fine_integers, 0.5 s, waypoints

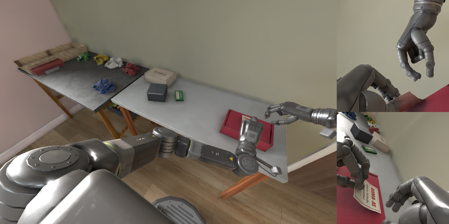R 638 -168 921, 15 31 -94, 40 85 34, 20, tips 15 29 124, 23 65 126, 6 64 125, -10 40 66, -21 39 59. L 576 -102 906, 87 4 -50, -50 -3 -87, 0, tips 14 -41 123, 23 -51 126, 6 -53 124, -10 -43 56, -22 -42 51. Base. Head 31 45. Camera 83 40 1379, 57 37 -74, 52 -85 -2
63831,-16838,92076,6590,29483,5147,1996,1515,2929,12434,2346,6454,12556,622,6397,12518,-982,3993,6634,-2139,3879,5947,57635,-10176,90564,-16168,15327,-8886,0,1441,-4129,12302,2312,-5086,12558,553,-5293,12421,-992,-4283,5578,-2175,-4153,5117,0,0,0,5472,7900

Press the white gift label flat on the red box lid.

63841,-16786,92076,6744,29417,5128,1998,1510,2897,12462,2361,6392,12540,632,6371,12520,-987,4000,6598,-2099,3891,5849,57018,-10317,89564,-16185,15357,-8859,0,1441,-5229,11902,2112,-3986,12058,551,-4792,12204,-1008,-4265,5576,-2110,-4069,5193,39,-28,-2,5456,7896
